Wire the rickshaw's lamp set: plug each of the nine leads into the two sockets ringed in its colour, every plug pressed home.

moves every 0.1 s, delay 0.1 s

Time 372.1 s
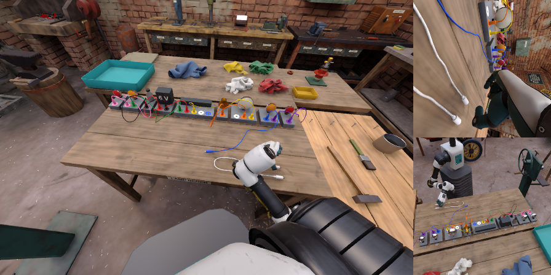C551 R578631327567574492512500599027t516517607i516576608m506543574r490540566l479539560e582623245

hold
hold
hold
R505508498t501505500i501495500
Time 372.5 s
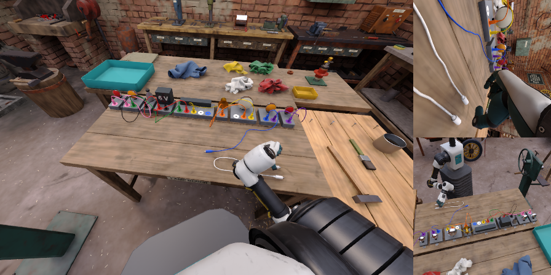C551 R578631327567574492512500599027t516517607i516576608m506543574r490540566l479539560e582623245

R513519497500501500500
R517525497500501499500i501495500
R515525497500501499500t500502500i500495500
R511522497i500495500
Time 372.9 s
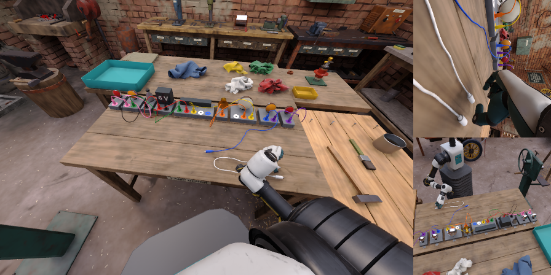C551 R584640326568573491513500599019t517522607i517570608m506543574r490540566l479539560e591617241

R507518498t500498500i500498500
R504514499t500503499i501495498m500500499r500500499l500500499
R502509500t500504500i500499500m500501500r500501500l500501500
R501505499
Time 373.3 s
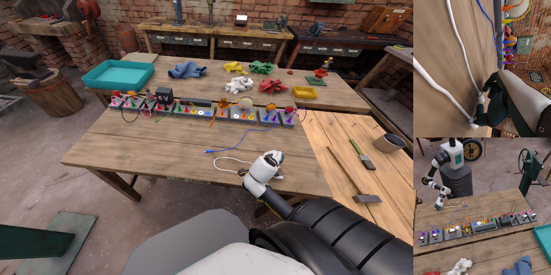C551 R586646326568573491513500599017t515523606i518566607m506543574r490540566l479539559e593615239

Rt503503499i500497499
R500502499t504509497i502490496m500500497r500500497l500500498
Rt502514494i503486493
Rt500499501i499504502m500500501r500499500l500499500
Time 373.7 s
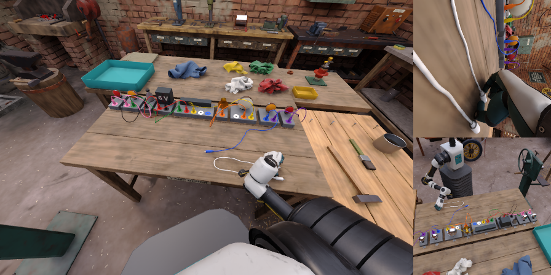C551 R587647326568573491513500599004t517532604i519559604m506544572r490541564l478540558e593615239

Rt500494503i498509504m500500502r500500502l500500501
Rt500493503i498510504r500500502
Ri498508503m500500501
hold
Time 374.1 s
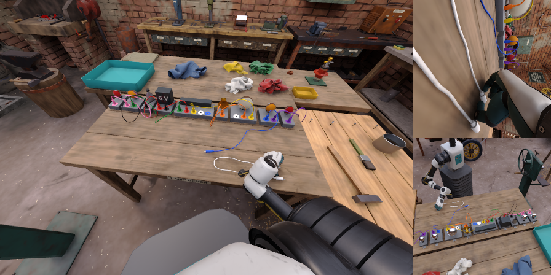C551 R587647326568573491513500599013t517527606i517567608m506544574r490540566l478539559e593615239

hold
Rt501500500i499500500
Rt501505499i501494498m500500498r500500498l501500499
Rt501509497i502490496m500500497r500500497l501500497
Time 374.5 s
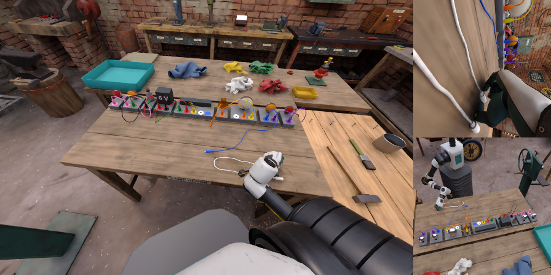C551 R587647326568573491513500599015t517527606i517569608m506544574r490540566l478539559e593615239

Rt501507498i501492497m500500497
Rm500500497r500500497
Ri500499500m500500497r500500497l501500498
Rt500498501i499502502m500500497l500500498
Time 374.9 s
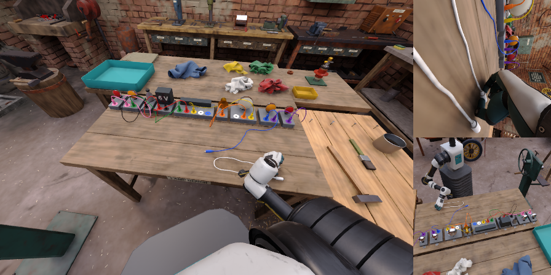C551 R587647326568573491513500599003t517534604i518561605m507544570r490540562l479540556e593615239

Ri500501502m500500497r500501497l500500498
Rt500500501i500500501r500501499l500501499
R499498500
hold
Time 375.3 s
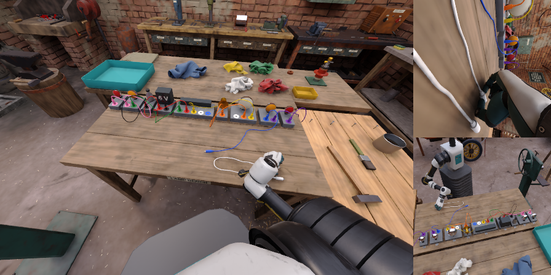C551 R587647326568573491513500599005t517533605i518561606m507544567r490541560l479540554e593615239

Rt500501500i500499500m500500501
hold
Rl500500501
Ri500499500
Rt500501500
hold
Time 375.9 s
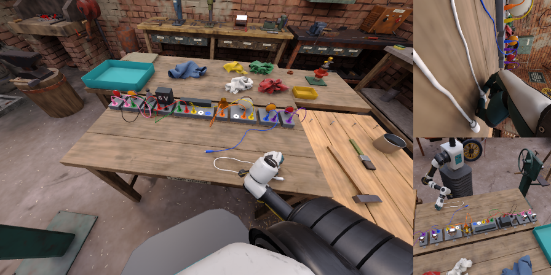C551 R587647326568573491513500599003t517534606i518561607m507544568r490541560l478541555e593615239

Ri500499500
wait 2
R497491502500501500500t501504499i501497499l500500499
R495483504501502501500t501505498i501496498m500500498r500501498l500500498
R488477511505504503500i501495498m500500497l500501498
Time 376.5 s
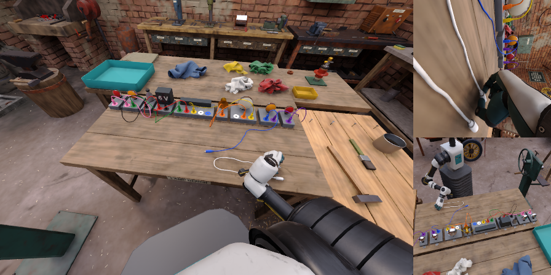C551 R586645326568573490514500599002t518535606i518560607m507544568r490541560l478541554e593615239

R481475518510508506500r500501497l500501498
R474477526515513509500m500500497l500501498
R470481531519517511500m500501498r499501498
R469485534522519513500t500505498
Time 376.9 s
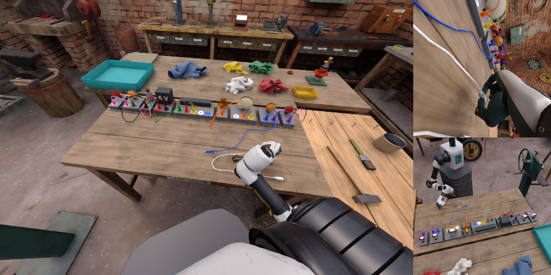C551 R578636334558581494528486595002t518535606i519560607m507544564r490542557l478542552e583622247

R472488534523520513500i500495498m500501499
R475490534524521514500t500507497i501493497
R477492534524521514500t501508496
R479494532523520514500t501509495i502491495
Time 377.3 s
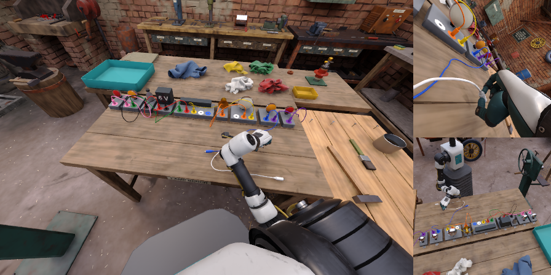C551 R565632351540591510562465570003t517535606i518560607m507545563r490543556l478542551e557631261

R480494532523520514500t501511495i502490495
R482494532524520514500t501512494i502489494
R483494533524520514500t501510495i501491495
R484495534524520514500t501508496
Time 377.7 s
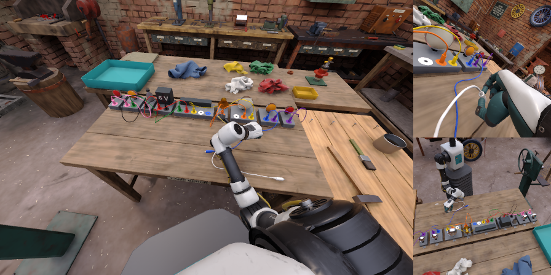C551 R558631363528592528583462541002t517535606i518560608m507545563r490543556l478542551e547631269

R485495535524520514500t501507496i501493496
R487494537524520514500t501505498i501495498
R488494540524520515500
R489494543523519514500i501494497
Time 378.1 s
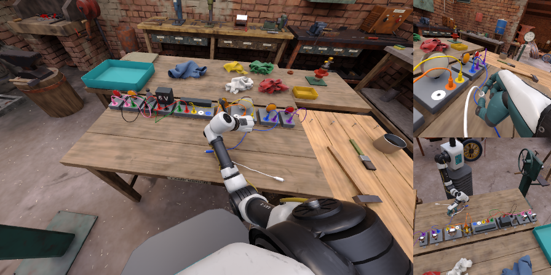C551 R552629380522583551596473504003t517535606i518560608m507545563r490543556l478542551e537627281

R491496544521518513500i501495498
R494499539517515510500t501506497i501494497
R497502534513511508500t501508496i501493496
R499504525508506505500t501509495i501491495
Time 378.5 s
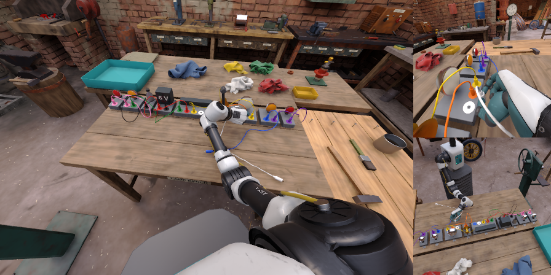C551 R549628398523571566597492475003t517535606i518560608m507545563r490543556l478542551e531618295

R500505517504503503500t501511495i502490495
R500503507502501501500t501512494i502489494
Rt501508496i501492496
Rt501505497i501495497
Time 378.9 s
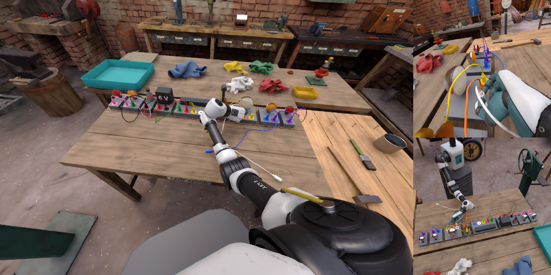C551 R549630404524568570596497471002t517535606i518560608m507545563r490543556l478542551e529613301

hold
R499498499
hold
R499500501500500501500
R500503505501500502500
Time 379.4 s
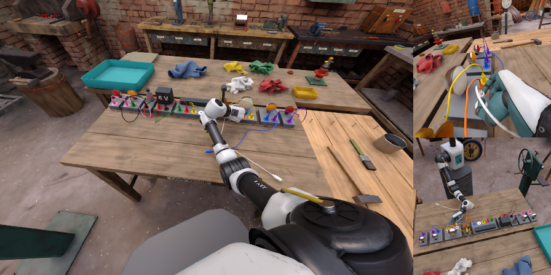C551 R549630404523568570596497471003t517535606i518560607m507545563r490543556l478542551e529613302

R501504507502499502500
R501503505
R500503502
R499503500
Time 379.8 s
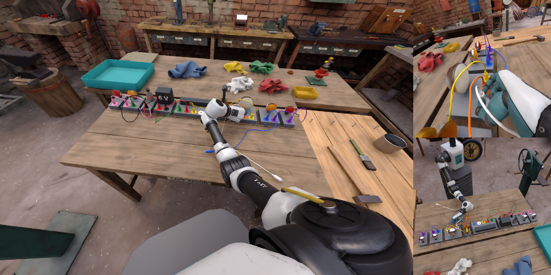C551 R549633407521567571596499472003t517535606i518560607m507545563r490543556l478542551e529612303

R499503499
R499503498
R500503498
R500504498
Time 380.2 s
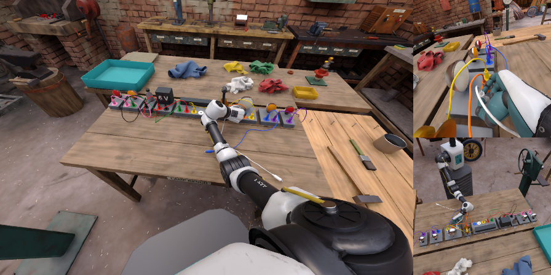C551 R549635407521567571596499472003t518535606i518560607m507545563r490543556l478542551e529612303

R500504498
R499503499t500507497i501493497
Rt500508497i501492497
Rt501510496i502491496
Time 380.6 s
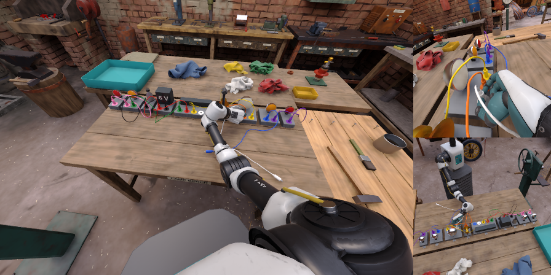C551 R549636407521567571596499472003t518535606i518560607m507545563r490543556l478542551e529612303

Rt501511495i502490495
R500501498499500499500t501516492i503485492
R500502499498500495500t501516491i503484491
R499503499498500494500
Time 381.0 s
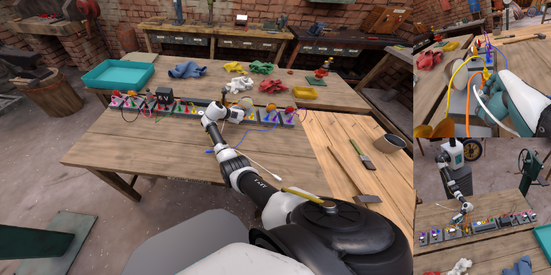C551 R549636407522567571596499472002t518535606i518560608m507545563r490543556l478542551e529612303

R499504498t501517490
R500505498
R501506498
R501506498
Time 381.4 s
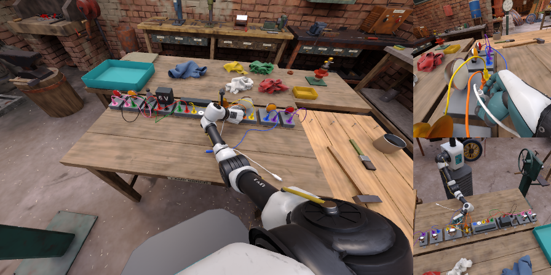C551 R549637408525567570596494472002t519535606i518560608m507545563r490543556l478542551e528611304

R500504498
hold
hold
hold
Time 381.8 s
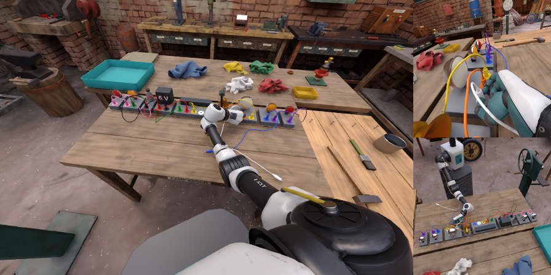C551 R549638407525567570596493472002t519535606i518559608m507545563r490543556l478542551e528611303

hold
hold
R500491499
R500482500
R500477501
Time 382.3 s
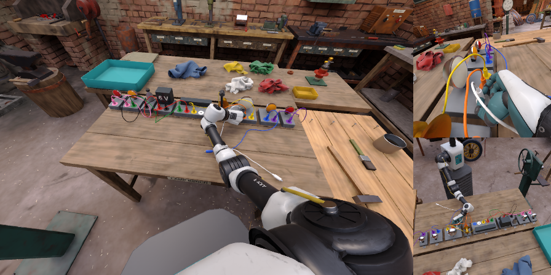C551 R549638407525568569596494472002t519535607i518559608m507545563r490543556l478542551e528611303

R499481498500500499500t501514493i503487493l500500499
R498487495t501509495i502492495m500500499r500501499
R497490492t501508496i501492496
R498494493
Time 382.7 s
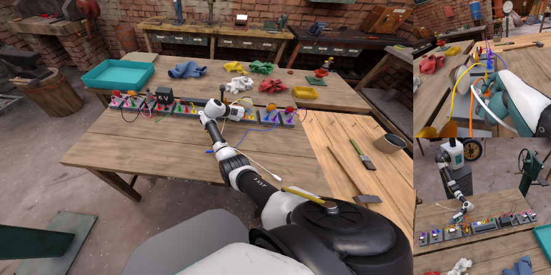C551 R549631407526567569596493472001t518536606i521559609m507545563r490543556l478542551e528611303

Rl501500500
R500498499
hold
hold
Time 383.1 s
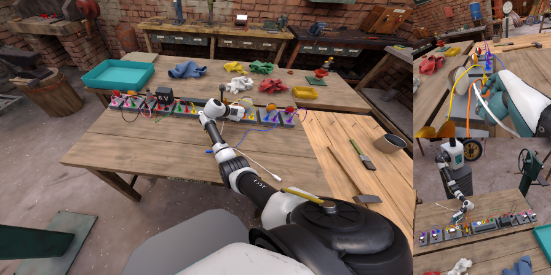C551 R549630405526567569596493472000t518540605i519554606m507545562r490544555l478542550e528612302

Rt500505498i500496498m500500501
R500497498t499499503i500499503m500498513r500497511l501497509
Rt499500503i500498503
Rt499502502
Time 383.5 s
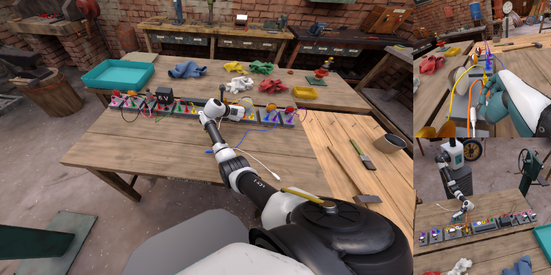C551 R549629405526567569596493472000t518541606i519553607m507543569r490541561l479540555e528612302

Rt500503498i500497498m500501502r500500502
Rt502511493i502490493m500500498r500500498l500501498
Rt501506496i501494496m500500497r500500497l501500497
R500495498t500503499i500497499l501500498
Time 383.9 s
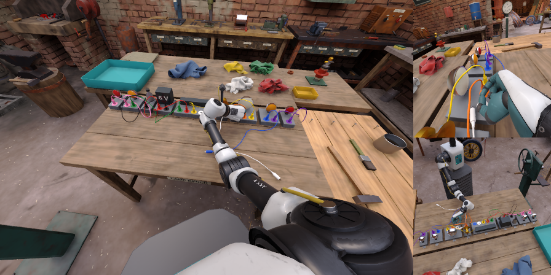C551 R549629405526567569596493472000t518541606i519552607m507543573r490541565l479539558e528612302

R499486497500499500500t499495501i499506501r500500499l501500500
R499477494499496498500t498484502i498518501m499500502r500500502l500500502
R499474491495489495500t498479500i497524500
R500477487492481492500t499481499r500500502l500500502
